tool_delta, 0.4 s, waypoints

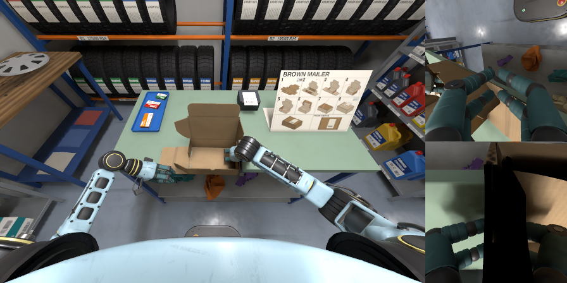R 112 605 336, -1 92 39, -100 -1 -1, 3, tips 19 -10 108, 19 9 108, -19 8 106, -19 -11 108. L -180 582 223, 68 73 4, -73 68 7, 3, tips 18 10 131, 19 -10 131, -19 -10 131, -19 10 131. Base. Head 0 55. Camera 1490, 0 82 57, 100 0 0

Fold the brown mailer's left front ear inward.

R502500500500499500497t500511492i500485485m500486487r500517486 L497500507501494501501t500499499i500500500m500500500r500500500 B500500500
